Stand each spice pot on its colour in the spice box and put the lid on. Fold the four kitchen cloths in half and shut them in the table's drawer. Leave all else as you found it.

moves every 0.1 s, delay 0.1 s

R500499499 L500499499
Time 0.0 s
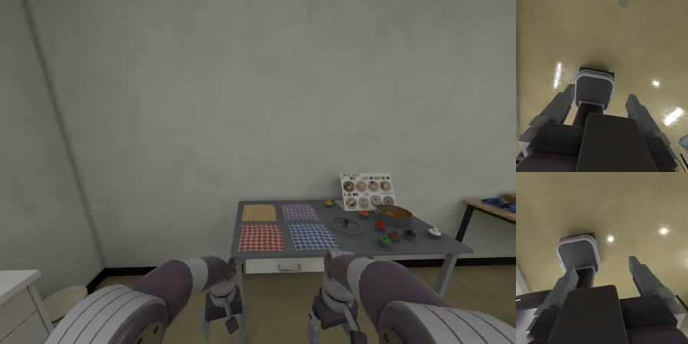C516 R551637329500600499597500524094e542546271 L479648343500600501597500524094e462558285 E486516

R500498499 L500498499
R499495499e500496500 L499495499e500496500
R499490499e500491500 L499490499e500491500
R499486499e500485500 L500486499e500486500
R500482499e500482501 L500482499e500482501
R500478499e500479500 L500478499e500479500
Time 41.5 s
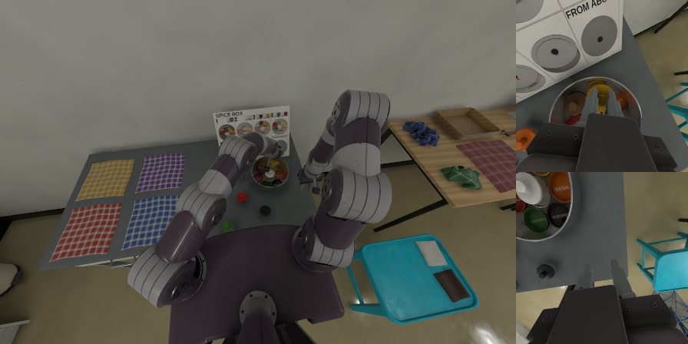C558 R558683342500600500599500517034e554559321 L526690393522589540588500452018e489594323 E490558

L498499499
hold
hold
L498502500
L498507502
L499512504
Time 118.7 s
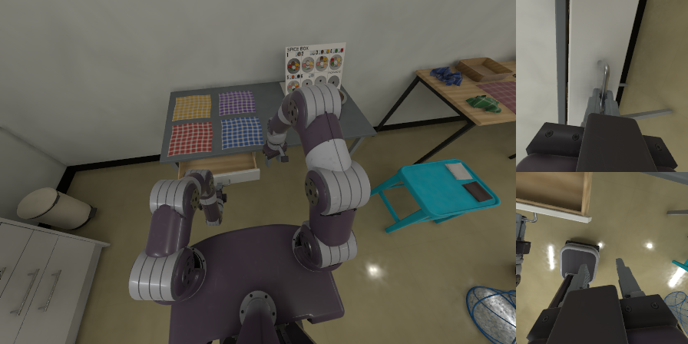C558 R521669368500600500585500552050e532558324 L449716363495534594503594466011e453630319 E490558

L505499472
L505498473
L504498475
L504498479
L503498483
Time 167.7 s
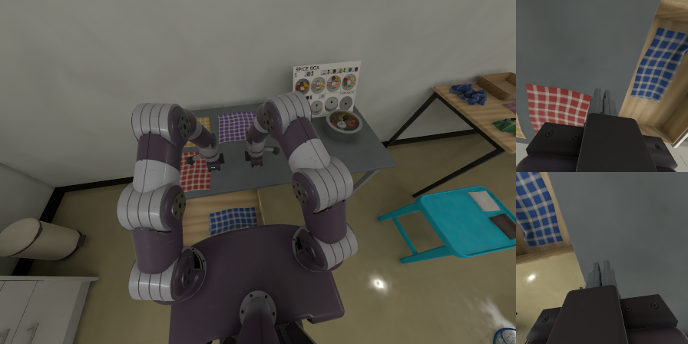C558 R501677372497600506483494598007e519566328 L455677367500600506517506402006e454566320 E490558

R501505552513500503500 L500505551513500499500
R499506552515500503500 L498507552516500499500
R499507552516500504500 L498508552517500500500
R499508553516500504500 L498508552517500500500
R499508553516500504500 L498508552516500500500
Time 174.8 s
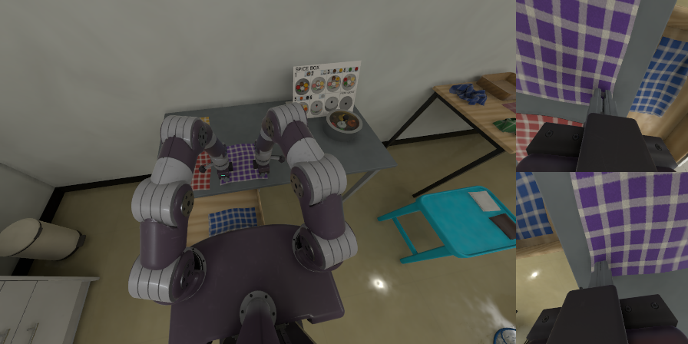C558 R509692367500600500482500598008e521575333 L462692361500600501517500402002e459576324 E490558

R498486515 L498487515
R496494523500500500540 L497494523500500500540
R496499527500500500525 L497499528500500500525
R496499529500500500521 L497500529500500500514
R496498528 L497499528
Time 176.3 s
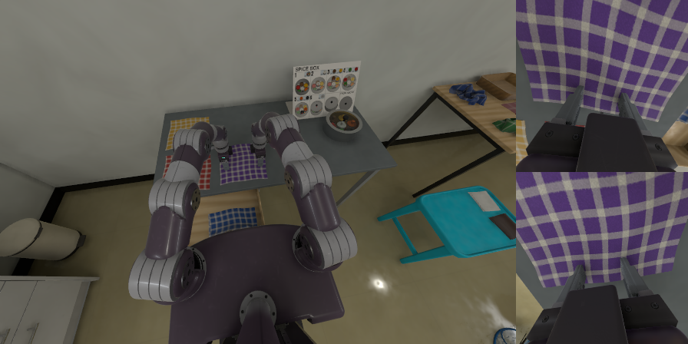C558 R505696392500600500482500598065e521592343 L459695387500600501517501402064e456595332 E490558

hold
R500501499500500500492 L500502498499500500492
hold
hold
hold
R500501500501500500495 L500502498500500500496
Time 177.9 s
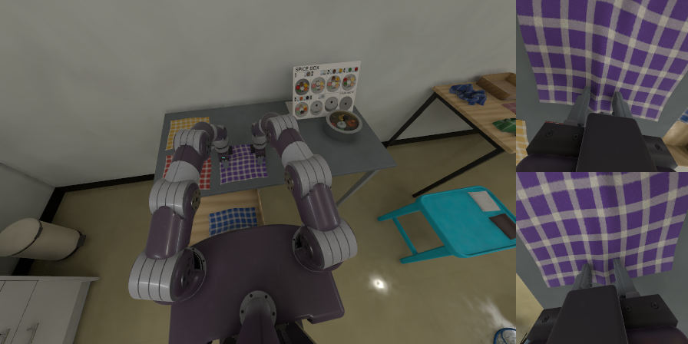C558 R505696392500600500482500598041e521592343 L459695387500600501517501402042e456595332 E490558

R500501500501500500494 L500503498499500500493
hold
hold
hold
hold
R500501500500500500494 L500503497500500500494
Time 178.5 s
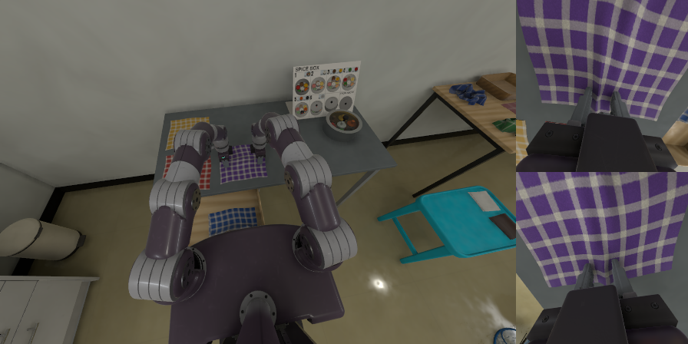C558 R505696392500600500482500598036e521592343 L459695387500600501517501402036e456596333 E490558

hold
hold
hold
R500501500501500501494 L500503498499500500494
hold
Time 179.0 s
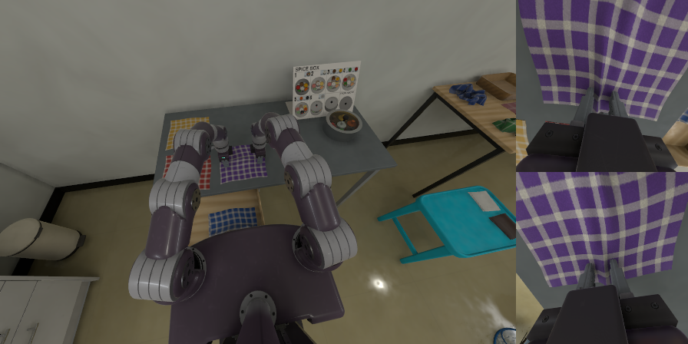C558 R505696392500600500483500598025e521592343 L459695387500600501517501402025e456595332 E490558

hold
hold
R500502500500500500494 L500503497500500500494
hold
hold
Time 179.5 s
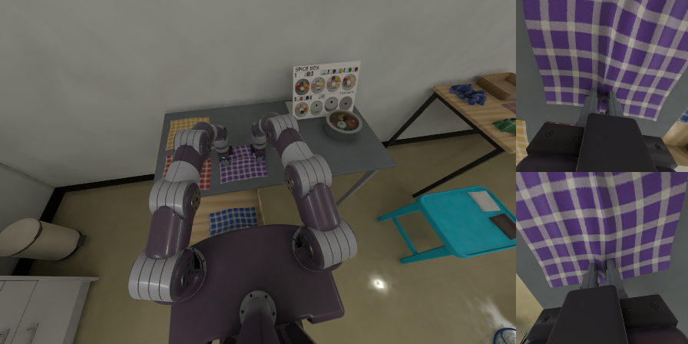C558 R505696392500600500483500598020e521592343 L459695387500600501517501402019e456595332 E490558

hold
R500502500501500500494 L500503498499500500494
hold
hold
hold
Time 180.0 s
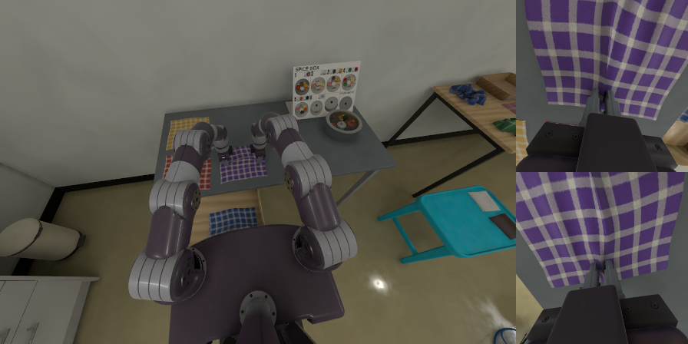C558 R505696392500600500483500598015e521592343 L459695387500600501517501402014e456596333 E490558

R500502499500500500494 L500503498500500500495
hold
hold
hold
R500502499500500500497 L500503497499500500496
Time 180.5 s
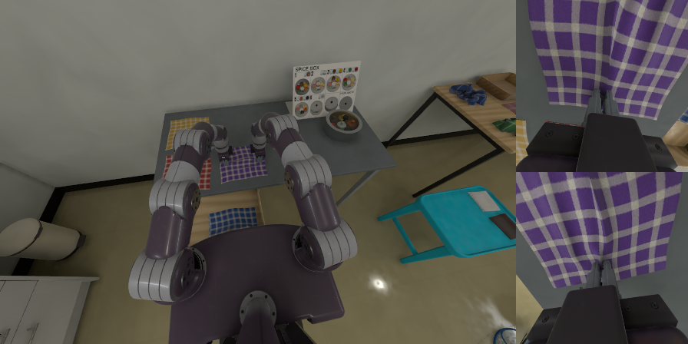C558 R505696392500600500483500599008e521592343 L459695387500600501517501402010e456595332 E490558

hold
R500502499500500500505 L500503497499500500504
hold
R501502498500500500497
hold
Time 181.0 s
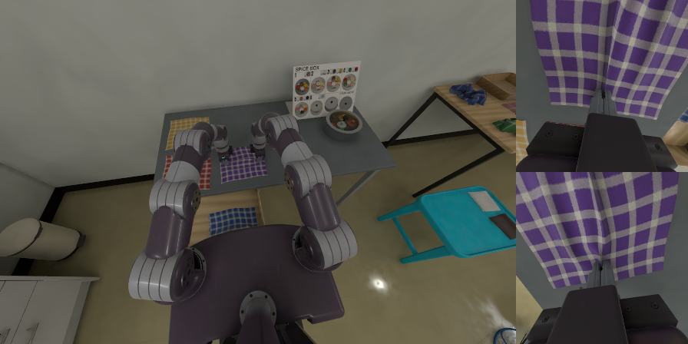C558 R505696392500600500483500598003e521592343 L459695387500600501517501402004e456596332 E490558

R500502498500500500505
hold
R500499499 L500499499500500500500
hold
hold
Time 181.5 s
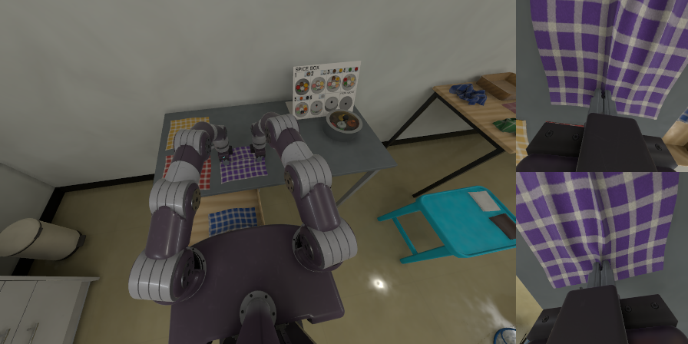C558 R505696392500600500483500598005e521592342 L459695387500600501517501402005e456595332 E490558

hold
hold
R500500499500500500495 L500498499
L500496498500500500526
L500494498
L500493498501500500540
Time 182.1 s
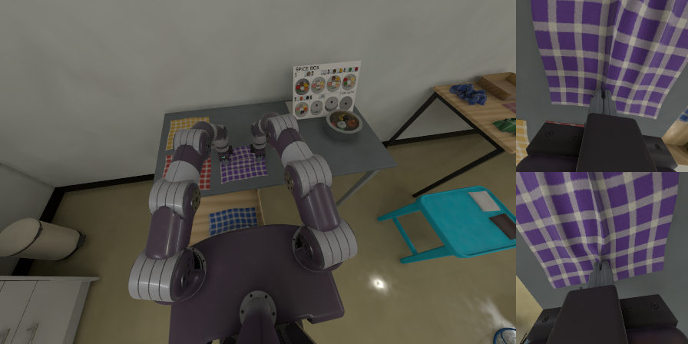C558 R505696392500600500483500598002e521592342 L459694387500600500517501402023e456594332 E490558

L500493497501500500518
R500501499 L500494497500500500511
L500495498
L500496499
hold
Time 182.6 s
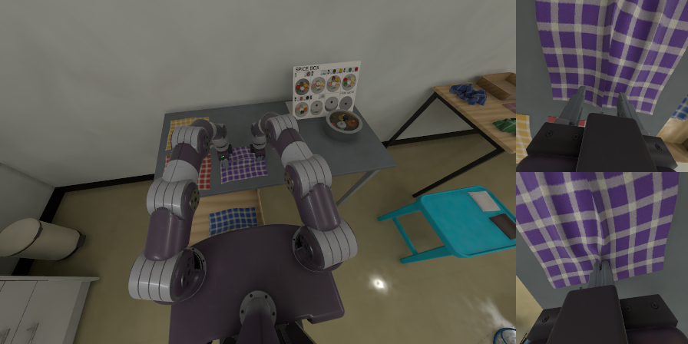C558 R505696392500600500483500598002e521592343 L459691386500600501517501402058e456591331 E490558

hold
hold
L500501498500500500492
L500503497500500500478
L501505497
L501507497
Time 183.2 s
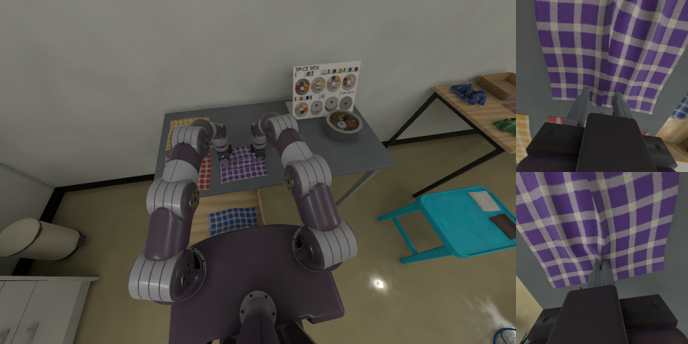C558 R505696392500600500483500598002e521592343 L459692386500600501517501402036e456592331 E490558

L501507497
L500506497
L500505497
L500503497
hold
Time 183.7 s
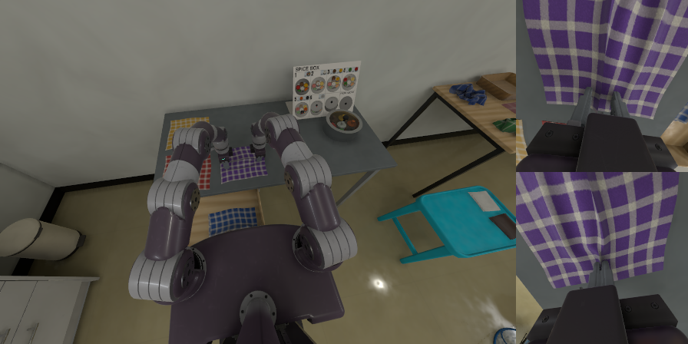C558 R505696392500600500483500598002e521592343 L459695385500600501517501402036e457593332 E490558

hold
L500503498500500500492
hold
L500503498
hold
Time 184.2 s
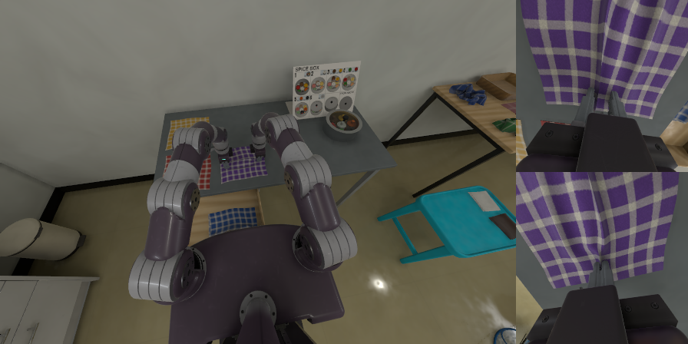C558 R505696392500600500483500598002e520592343 L459695385500600501517501402028e456593332 E490558

L500503500500500500493
hold
L500503499501500500491
hold
L500503498500500500494
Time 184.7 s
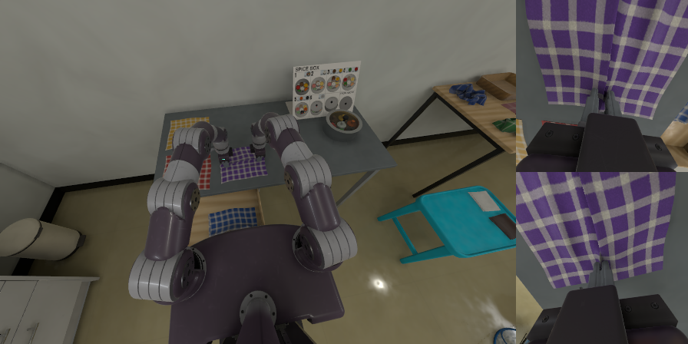C558 R505696392500600500483500598002e520592343 L459695385499600502517502402016e457593332 E490558

hold
L500504498499500500495
hold
hold
L499504497500500500500
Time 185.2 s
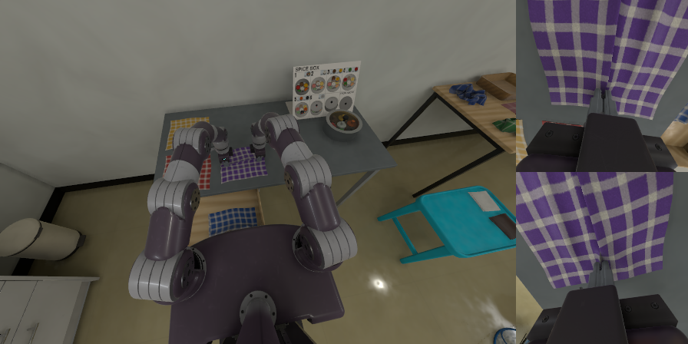C558 R505696392500600500483500598002e520592343 L460695385500600501518502402005e457593332 E490558

hold
hold
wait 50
R501496498 L499499497
R501491497 L499494497499500500500
R501484497 L499486498499500500495
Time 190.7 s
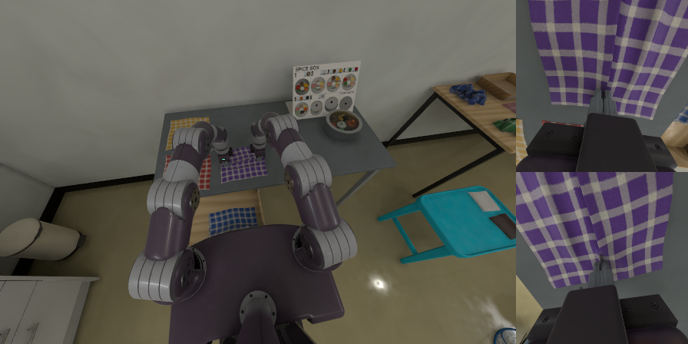C558 R505695391500600500483500598002e521590342 L459695384500600501518501402004e457592331 E490558

R501479495 L500478498
R501476494 L500475497
R501476492 L499476495
R500477491 L498476493499500500500
R498478489 L498477491
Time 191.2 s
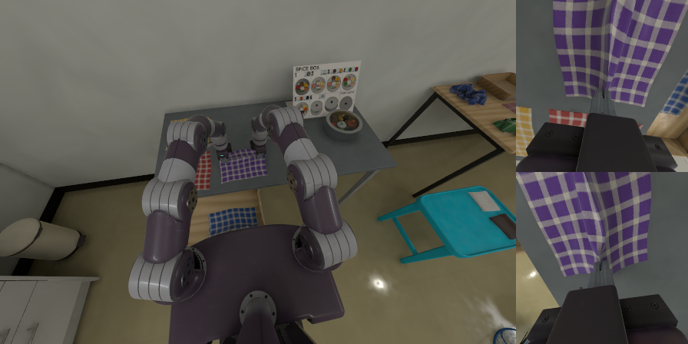C558 R505684389500600501483499598002e522580338 L459684383500600501518501402002e456582328 E490558

R497479487 L498478488
R497479486 L497479486
R497479486 L497479485
R497479486 L497479486
R498482487 L497481488
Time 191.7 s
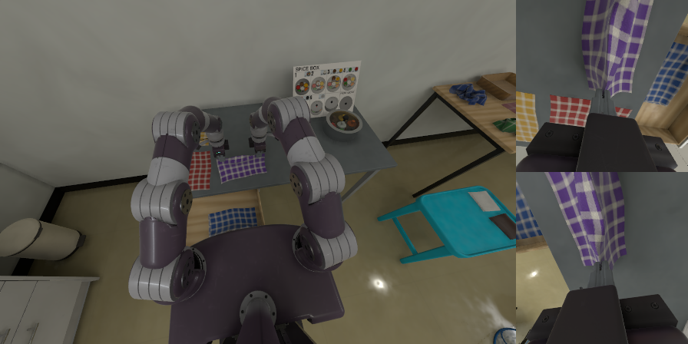C558 R504673382500600501483499598002e522569332 L458673377500600501518501402002e455570323 E490558

R498485489 L498484490
R498488492 L499488492
R499491494 L499491494
R500495496 L499495496
hold
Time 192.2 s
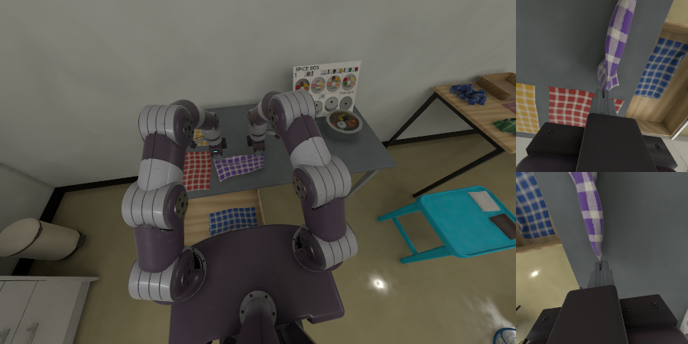C558 R503667378500600500483500598002e522564329 L457666373500600500518500402002e455565319 E490558

hold
hold
R500499499500500501500
hold
hold
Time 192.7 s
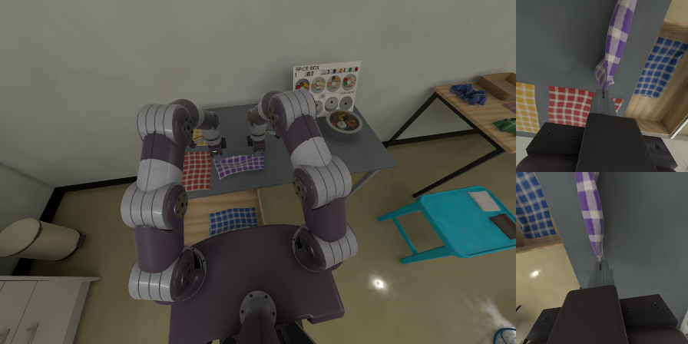C558 R503667378500600500483500598002e522564329 L457666373500600500518500402002e455565319 E490558

hold
hold
hold
hold
hold
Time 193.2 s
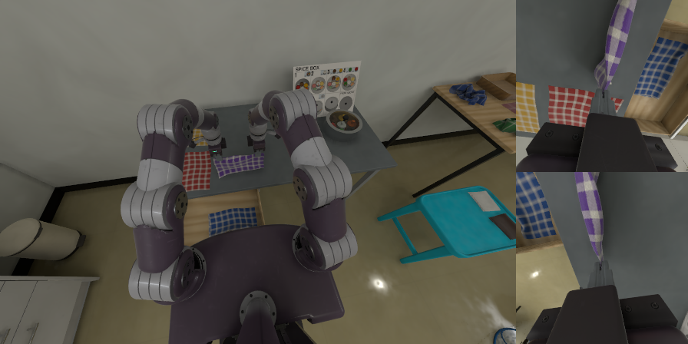C558 R503667378499600500483500598002e522564329 L457666373500600500518500402002e455565319 E490558

hold
hold
hold
hold
hold
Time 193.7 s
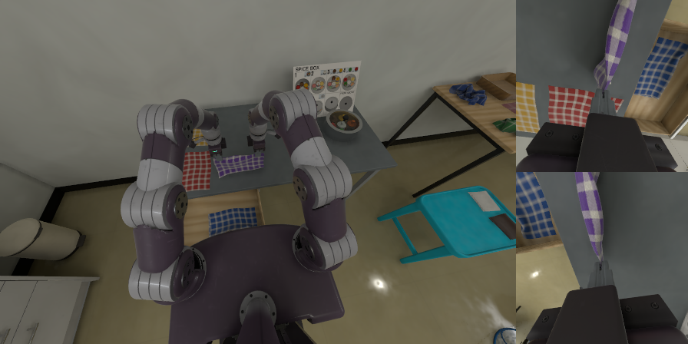C558 R503667378499600500483500598002e522564329 L457666373500600500518500402002e455565319 E490558

hold
hold
hold
hold
hold
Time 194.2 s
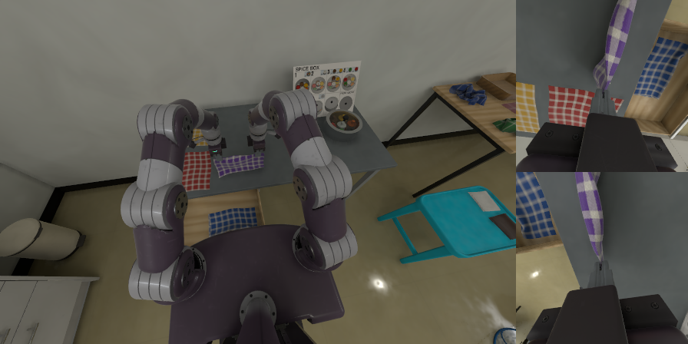C558 R503667378499600500483500598002e522564329 L457666373500600500518500402002e455565319 E490558

hold
hold
hold
hold
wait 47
R498494496 L499493496
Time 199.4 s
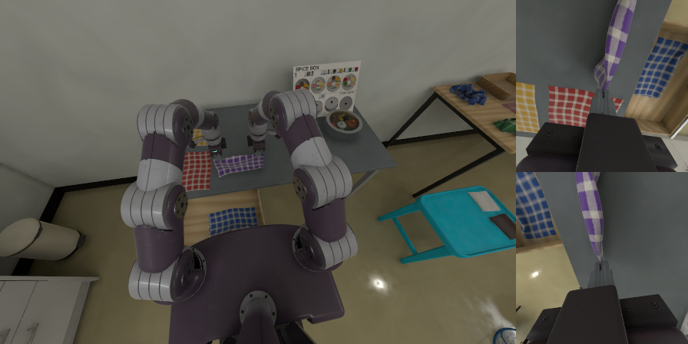C558 R503667378499600500483500598002e522564329 L457666373500600500518500402002e455565319 E490558

R496488492 L498488492
R492485484 L495485484
R490487477 L492487477
R488491471 L489492471
R487496468 L488497467
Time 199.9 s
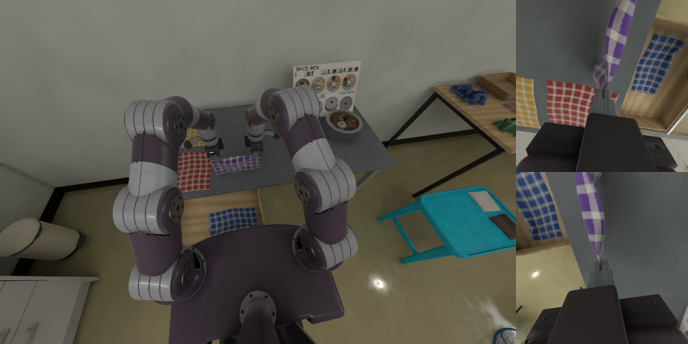C558 R500662371500600501483499598002e520558322 L454661366500600501518501402002e453557313 E490558

R486500465 L487499465
R486501464 L487500465
R487502465 L487502466
R488504467 L488505467
R490512470 L490512470
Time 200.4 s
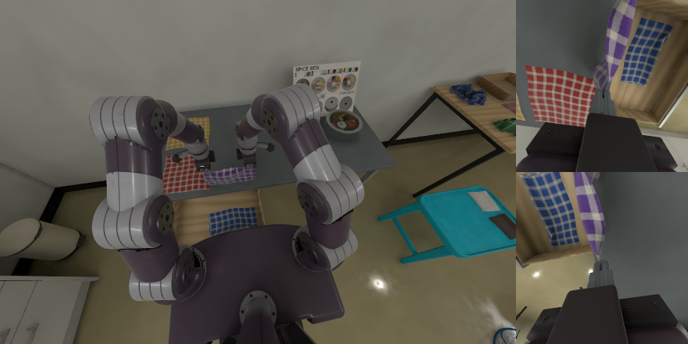C558 R493662354500600501483499598002e517553313 L447662348500600501518501402002e449550304 E490558

R491520474 L492519474
R493525476 L493525477
R494528478 L493527479500500500500
R495530482 L495529482
R496531486 L497531486
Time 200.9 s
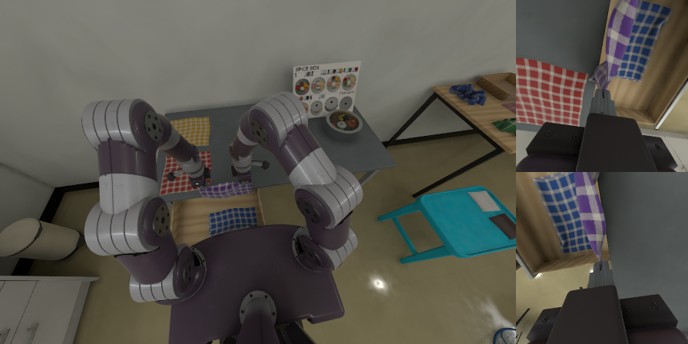C558 R488675341500600500483500598002e510559313 L443674336500600500518500402002e446555307 E490558

R498529492 L499529492
R500526496 L500525496
R501520498 L501519498
R502514498 L501514498
R501507499 L501507498
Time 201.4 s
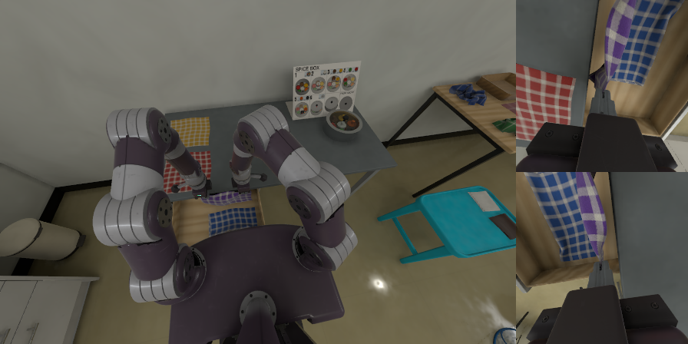C558 R488688338500600500483500598002e505568317 L443688333500600500518500402002e445564314 E490558

hold
hold
hold
hold
hold
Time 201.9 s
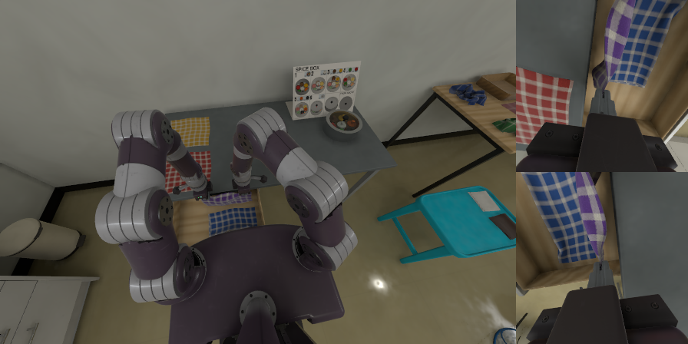C558 R488690338500600500483500598002e505568317 L443689333500600500518500402002e445565314 E490558

hold
hold
hold
hold
hold
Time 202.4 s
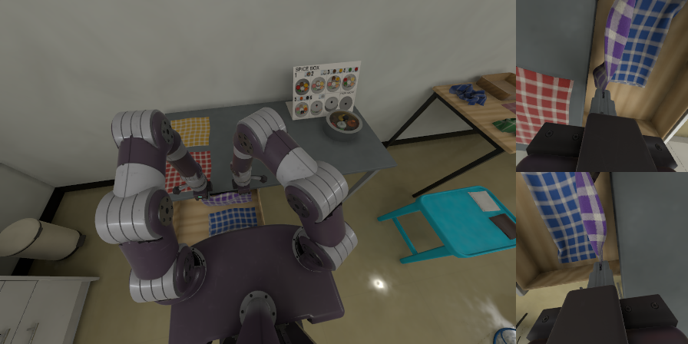C558 R488690338500600500483500598002e505568317 L443689333500600500518500402002e445565314 E490558

hold
hold
hold
hold
hold
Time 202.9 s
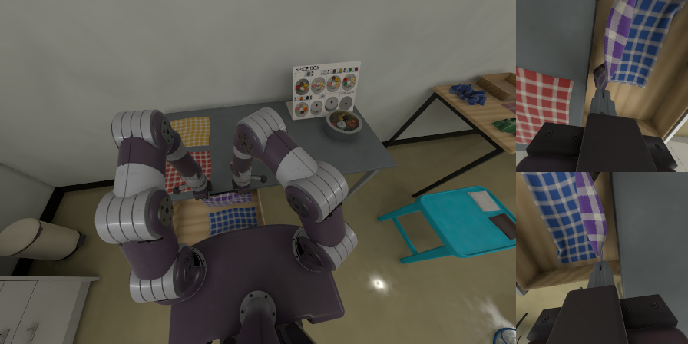C558 R488690338500600500483500598002e505568317 L443689333500600500518500402002e445565314 E490558

hold
hold
hold
hold
hold
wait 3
